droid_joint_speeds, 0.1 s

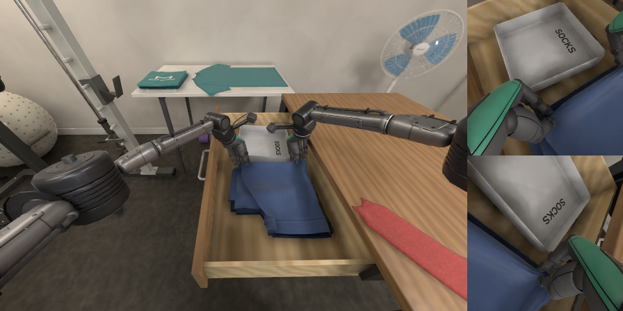R joints 107 29 -115 62 85 -64 33, 658 -241 760, -36 -21 -91, 93 -4 -36, 0, tips 13 38 123, 21 50 126, 5 52 127, -12 47 122, -27 49 110. L joints 87 9 -80 50 81 -60 40, 648 -48 757, -38 -35 -85, -92 16 35, 0, tips 19 -38 124, 22 -53 127, 6 -52 125, -12 -45 119, -28 -49 109. Torso joints 162. Base. Head 0 29. Camera 193 0 1208, 74 0 -67, 0 -100 0

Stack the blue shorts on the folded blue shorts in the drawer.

[-0.11, -0.04, 0.00, -0.08, -0.08, 0.13, 0.03, 1.00, 0.000, 0.000, 0.000, 0.000, 0.000, 0.000, 0.000, 0.000, 0.000, 0.000, 0.000, 0.000, 0.000, 0.000, 0.000, -0.08, -0.06, -0.01, -0.12, -0.07, 0.14, -0.05, 1.00, 0.000, 0.000, 0.000, 0.000, 0.000, 0.000, 0.000, 0.000, 0.000, 0.000, 0.000, 0.000, 0.000, 0.000, 0.000, 0.000, 0.000, 0.000, 0.00, 0.00, 0.00]
